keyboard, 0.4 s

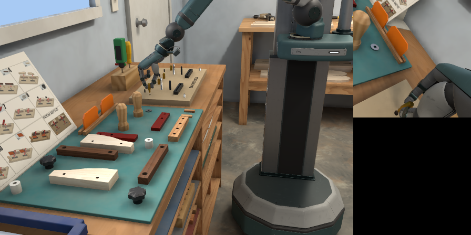R -127 419 1330, -2 100 -1, -99 -2 -17, 1, tips 15 35 124, 17 56 125, 7 46 63. Base. Camera 1284, -1 39 92, 100 3 0

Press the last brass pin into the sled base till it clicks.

> f6 w1 j1 x1
